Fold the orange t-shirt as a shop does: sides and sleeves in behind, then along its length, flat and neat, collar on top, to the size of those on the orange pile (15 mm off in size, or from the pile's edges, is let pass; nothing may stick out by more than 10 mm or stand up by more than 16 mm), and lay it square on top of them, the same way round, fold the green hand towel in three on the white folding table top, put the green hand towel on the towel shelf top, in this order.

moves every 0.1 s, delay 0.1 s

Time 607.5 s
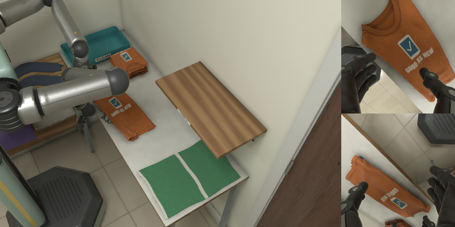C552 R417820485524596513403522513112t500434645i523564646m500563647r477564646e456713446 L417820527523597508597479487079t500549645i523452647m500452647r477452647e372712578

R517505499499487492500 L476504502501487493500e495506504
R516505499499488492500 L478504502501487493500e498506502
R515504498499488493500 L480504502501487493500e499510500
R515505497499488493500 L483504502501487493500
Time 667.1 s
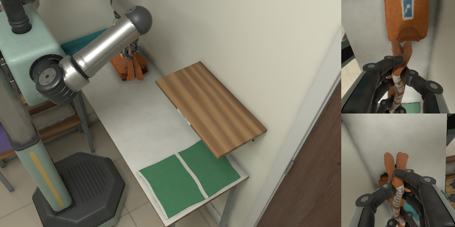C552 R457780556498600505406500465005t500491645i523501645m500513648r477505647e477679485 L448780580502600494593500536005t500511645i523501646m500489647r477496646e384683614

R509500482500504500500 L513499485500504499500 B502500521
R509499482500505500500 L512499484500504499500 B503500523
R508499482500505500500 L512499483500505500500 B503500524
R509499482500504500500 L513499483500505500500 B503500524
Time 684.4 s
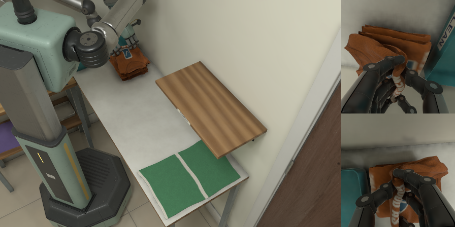C552 R454815615526597503551490414004t500491645i523501645m500513648r477504646e469703562 L432816602535593509451510586005t500511645i523502645m500488647r477497646e341716610

hold
hold
R499500501 L498500501
R499501502 L498501503499499499500
R498503503499501499500 L497502504
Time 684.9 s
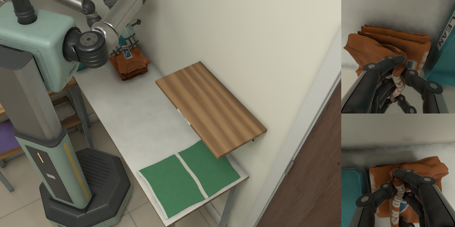C552 R454816616525597503551490414004t500491645i523501645m500513648r477504646e469703562 L432816603535593509451510586005t500511645i523502645m500488647r477497646e341716610

R497503504 L496502504
R497504504 L496503504499500499500
R498504504499500500500 L497503504
R498504504499500499500 L497504503
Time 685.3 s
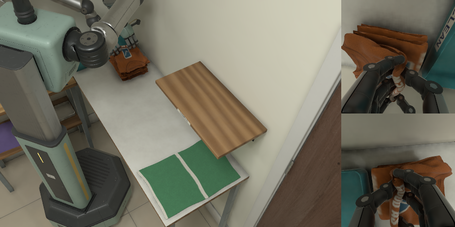C552 R453817617526596502550488414004t500491645i523501645m500513648r477504646e466705564 L431817605536593508450512586005t500511645i523502645m500488647r477497646e339717611

R498504504499500499500 L497504503499500499500
R498504502 L497504503
R498503501 L497503502
R499501500500500499500
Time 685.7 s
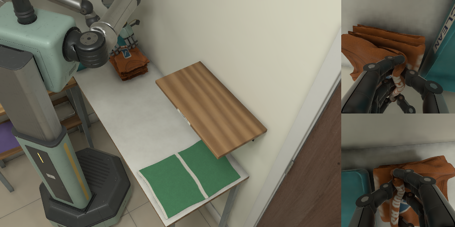C552 R452820619527596500550486414004t500492645i523501645m500513648r477504646e462707565 L430820607537593506451514586005t500511645i523502645m500488647r477497646e337719611

hold
R501499499
hold
R500499500t500513494m500489496 L499499500m500508497
R499499502t500503497i500506501m500497498r500504500 L498499502t500497498i500493501m500501499r500497500
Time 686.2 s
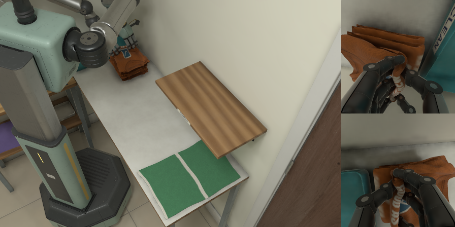C552 R452820620527596500549486414004t500492645i523501645m500514648r477504646e461708565 L430820607537593506451514586005t500511645i523502645m500488647r477497646e337719611

R498499503t500485500i500516502m500511499r500520501 L497499503t500514500i500477502m500487500r500480501
R497499503500500500500t500476501i500529502m500516499r500525501 L497499503t500525500i500465501m500479499r500476500
R497499502t500472500i500527501m500519499r500521500 L497498502t500527500i500469500m500477499r500473499
R498499501i500519499m500515499r500517499 L498498502t500518500m500486499
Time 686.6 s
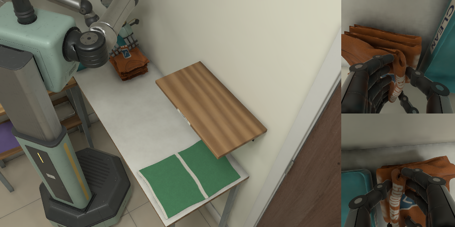C552 R451820621527596500549486414031t500477646i523521647m500525647r477523647e459708566 L429820608537593506450514586034t500526645i523477647m500474647r477478647e336719611

R498499501t500490499i500511499 L498498502t500508500m500494500r500490500
R498499501m500504500r500506500 L498499502i500497500
R498499501m500501500 L498499502
R498499501 L499499502
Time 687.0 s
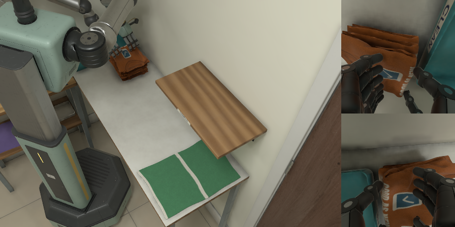C552 R450820623527596500549486414056t500463645i523535646m500536646r477535647e458709567 L428820609537593506451514586056t500537645i523464646m500464646r477464647e335719611

R498499501 L499498502
R498499501 L498498501
R498498502 L498499501
R498498502 L498499501
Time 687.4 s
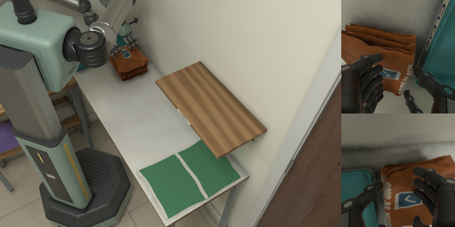C552 R449820624527596500549486414056t500463645i523536646m500536646r477536647e457709567 L427819611537593506450514586056t500537645i523464646m500464646r477464647e334718611

R499499501 L498499502
R498499501 L498499502
R498498501 L498499502
R498498501 L498498502
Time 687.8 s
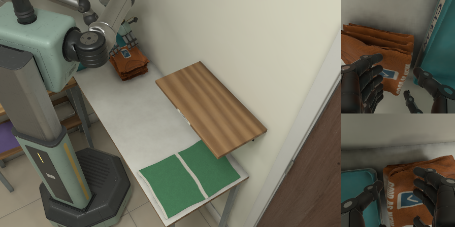C552 R449819625527596500549486414056t500463645i523536646m500536646r477536647e455709567 L427819612537593506451514586056t500537645i523464646m500464646r477464647e333718612

R498499501 L498498501
R499499501 L499499501
R499499501 L499500501
hold
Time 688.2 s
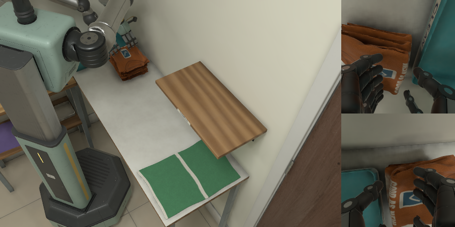C552 R448819626527596500549486414056t500463645i523536646m500536646r477536647e454710568 L426819613537593506451514586056t500537645i523464646m500464646r477464647e332718612

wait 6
R501499498
hold
R501499498
hold
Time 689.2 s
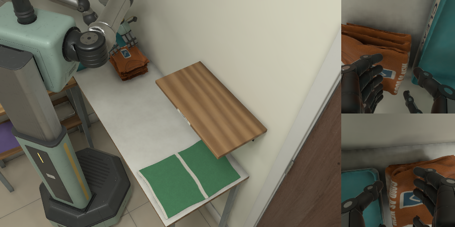C552 R448819626527596500549486414056t500463645i523536646m500536646r477536647e454710568 L426819613537593506450514586056t500537645i523464646m500464646r477464647e332718612

hold
R500494498500500501500t500498500i500502500m500501500r500502500 L500494498t500502500i500498500m500498500r500498500
R500489497501500501500t500495500i500505500m500505500r500505500 L500489498501500501500t500505500i500495500m500495500r500495500
R500486496501500502500t500491500i500509500m500508500r500509500 L501486497501500502500t500509500i500491500m500492500r500492500
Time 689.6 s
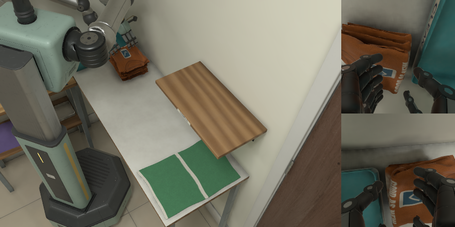C552 R448818626527596500549487414057t500462645i523537646m500537646r477537647e454709568 L426818613537593507450514586057t500538645i523463646m500463646r477463647e332718612

R500486495501500502500t500489500i500511500m500511500r500511500 L501485495501501502500t500511500i500489500m500490500r500490500e506489500
R501485495501500502500t500488500i500511500m500511500r500511500 L502484494501500502500t500512500i500489500m500489500r500489500e506487500
R501485493501499502500t500488500i500511500m500512500r500511500 L502485493502500502500t500512500i500489500m500488500r500488500e507488500
R502485492502499503500t500488500i500511500m500511500r500511500e514485494 L503485491502500502500t500512500i500489500m500488500r500488500
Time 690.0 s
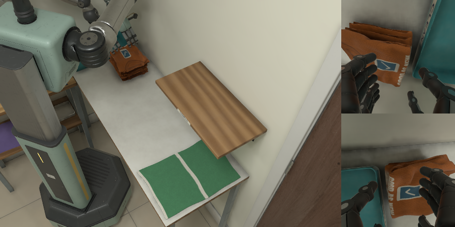C552 R448813625524597502550489414077t500452645i523547646m500547647r477547647e459704566 L426812612535594508450511586077t500548645i523453647m500453647r477453647e334713612

R503485490502500503500t500486500i500512500m500511500r500512500e515485493 L504485489502500503500t500513500i500489500m500488500r500488500
R504485488502500502500t500488500i500512500m500511500r500512500e518488491 L506485488502500503500t500512500i500488500m500489500r500489500
R505487485502500502500t500489500i500511500m500511500r500511499 L506487486502499503500t500512500i500489500m500489500r500489500
R507488484502500503500t500492500i500509500m500509500r500509499 L506488485502499502500t500509500i500491500m500491500r500491499
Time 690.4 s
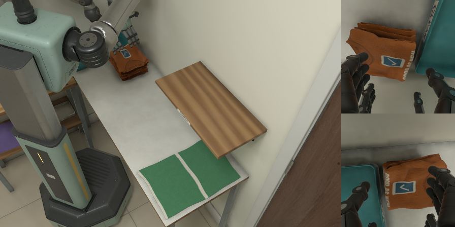C552 R450806620521598505551494414109t500436645i523564647m500563647r477564647e467697562 L428806607531595511450506586110t500564645i523437647m500437647r477436647e338708611

R507489484502500503500t500493500 L506489483502500502500t500507500
R506491484501499502500 L507491484501500502500
R506493484501499502500 L507492484501499502500
R506494486 L505494486501499502500
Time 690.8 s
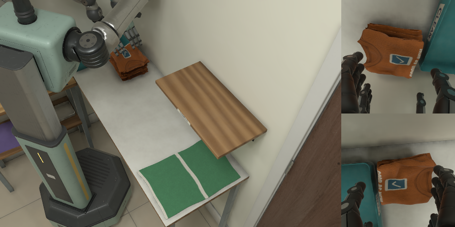C552 R453801614517598508552498414124t500428645i523571647m500570647r477571646e477693556 L431802601528595514449503586125t500572645i523429647m500429647r477430646e344705610

R506495487501500501500 L505495487501500502500
R503497492 L502497493501500501500
hold
hold
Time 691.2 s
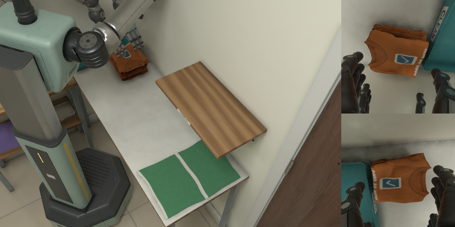C552 R455800610515598510552500414125t500427645i523571647m500570647r477571646e483691552 L433800597526595515449500586126t500573645i523429647m500429647r477430646e349703608

hold
hold
hold
R499499498501503500500t500503500i500497500m500497500r500496500 L498500497500501500500
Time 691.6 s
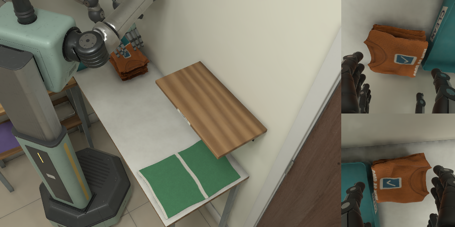C552 R455800610515598509552500414125t500427645i523571647m500570647r477571646e483691552 L433800597526595515449500586126t500573645i523429647m500429647r477430646e349703608

R499499498501505500500t500507500i500493500m500494500r500492500 L496500496
R498500499501506501500t500510500i500490500m500491500r500490500 L494500496500501501500
R498500499502507501500t500510500i500490500m500490500r500490500 L494500496500501501500
R498500499502508500500t500508500i500490500m500490500r500490500 L494500495500502500500
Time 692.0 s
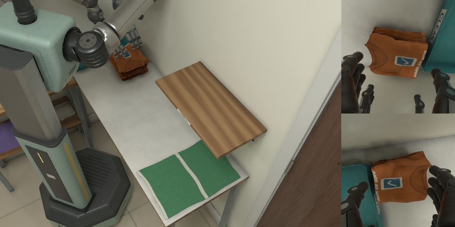C552 R455800610515598509546501411112t500434645i523564647m500564647r477563647e483692552 L431800596526596515450500586126t500573645i523429647m500429647r477430646e349703608

R498500499501509500500t500506499i500489499m500489499r500489500 L494500494500502500500
R498501499501509500500t500506499i500489500m500489500r500489500 L493501495501502501500
R499501498502509500500t500507499i500489500m500489500r500489500 L493501495
R499501498503509501500t500508500i500489500m500489500r500489500 L494501494500502501500
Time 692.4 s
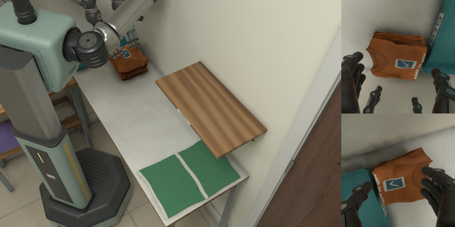C552 R454801610517598510533504406088t500444645i523549646m500549647r477548646e483693552 L429801594525596515452499588126t500573645i523429647m500429647r477430646e348703609

R499500499502510501500t500509500i500489500m500489500r500488500 L494501495500502501500
R499500499502511500500t500509500i500489500m500489500r500488500 L494501495500502501500
R499501500502511500500t500510500i500488500m500489500r500488500 L494501495500502501500
R499501500502511501500t500510500i500488500m500488500r500488500 L494501496500502501500
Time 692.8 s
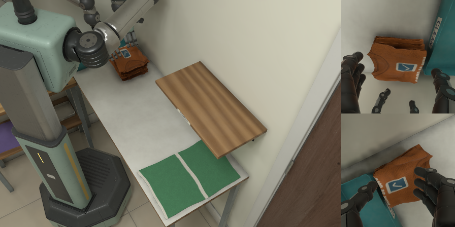C552 R454801609517598510518507402066t500453645i523536647m500536647r477534646e483695552 L426802592524596514455498589126t500573645i523429647m500429647r477430646e347703609

R499501499503512501500t500510500i500488500m500488500r500488500 L495501496500502501500
R500501499503512501500t500510500i500488500m500488500r500488500 L496501496500502501500
R500502500502512501500t500511500i500488500m500488500r500489500 L495502496501502501500
R501502501502512501500t500512500i500488500m500488500r500489500 L495502496501502501500
